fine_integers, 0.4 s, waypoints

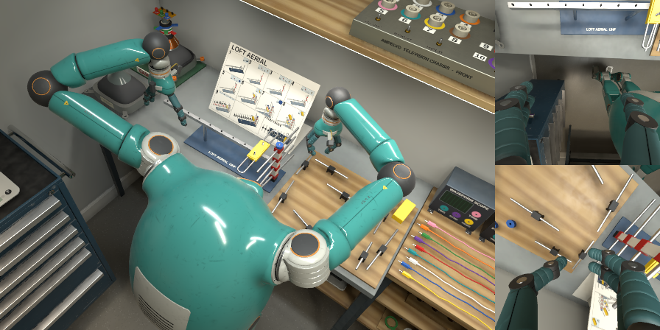R 508 -47 198, 0 1 -100, -60 80 1, 31, tips 0 -24 145, 12 24 147, -12 24 147. L 215 377 333, 0 0 -100, 0 -100 0, 126, tips 0 75 145, 12 -74 147, -12 -74 147. Base. Camera -361 -315 1186, 52 34 -78, 60 -80 6
50831,-4716,19836,-9885,29785,180,3094,0,-2423,14545,1151,2380,14654,-1151,2383,14664,21494,37713,33335,-31411,11,24,12610,0,7514,14544,1152,-7403,14656,-1152,-7403,14656,0,0,0

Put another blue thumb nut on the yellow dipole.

55967,-16497,12182,-15010,27532,31,3176,0,-2477,14558,1151,2411,14666,-1152,2437,14678,21489,37713,33343,-31404,6,17,12610,0,7514,14544,1152,-7403,14656,-1151,-7403,14656,6,11,1
